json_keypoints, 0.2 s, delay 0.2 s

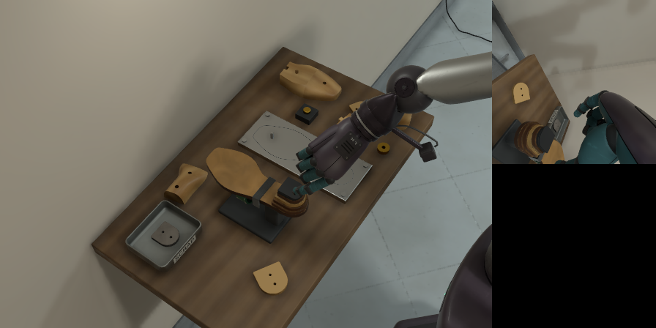R 446 91 233, 57 2 -82, -1 100 2, 48, tips 15 4 124, 15 90 126, 6 44 74, -10 40 66, -22 39 60. Camera 115 662 1158, 38 -45 -80, -81 -59 -5
{"arm": {"points": [377.4, 88.4, 330.7, 446.7, 56.5, 232.0, 446.0, 124.6, 233.1], "thumb": [15.3, 3.8, 124.3], "index": [15.2, 90.0, 125.6], "middle": [6.2, 43.8, 73.9], "ring": [-9.8, 40.4, 66.2], "little": [-21.5, 39.3, 59.7]}}

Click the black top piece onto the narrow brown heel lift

{"arm": {"points": [345.8, 81.7, 356.9, 414.8, 49.7, 258.1, 414.2, 117.7, 259.0], "thumb": [15.2, 3.9, 124.3], "index": [15.1, 89.9, 125.2], "middle": [6.2, 43.9, 73.3], "ring": [-9.8, 40.5, 65.6], "little": [-21.4, 39.3, 59.4]}}
